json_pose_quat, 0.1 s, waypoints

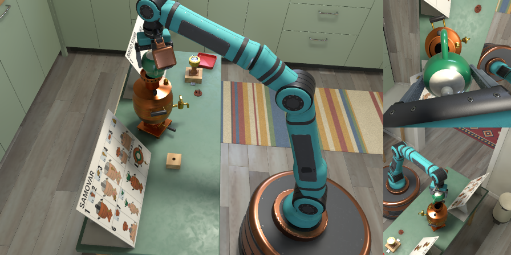R 770 -163 409, 0 1 -100, -92 -40 -1, 102. Base. Camera 550 828 1194, 5 -66 -75, -99 -11 4
{"arm": {"position": [0.770, -0.163, 0.409], "rotation": [0.006, -0.835, 0.550, 0.001], "gripper": 0.102}, "base": [0.000, 0.000, 0.000]}

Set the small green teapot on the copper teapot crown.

{"arm": {"position": [0.795, -0.201, 0.401], "rotation": [0.001, -0.866, 0.499, 0.004], "gripper": 0.092}}
